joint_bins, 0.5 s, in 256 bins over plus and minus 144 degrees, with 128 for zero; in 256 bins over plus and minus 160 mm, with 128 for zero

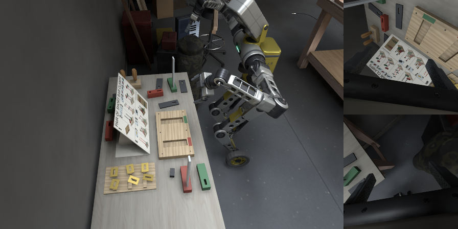R joints 126 79 -94 122 90 -101 -119, 385 -358 301, 40 -14 -91, -34 -94 0, 110. L joints 27 92 -1 109 116 -76 34, 412 351 309, 47 -46 -76, -5 84 -54, 110. Torso joints 336. Base. Camera 558 1242 1102, -2 -68 -74, -100 3 -1

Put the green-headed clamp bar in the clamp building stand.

128 128 128 128 128 128 128 255 150 109 107 124 123 135 125 255 128 128 128 128
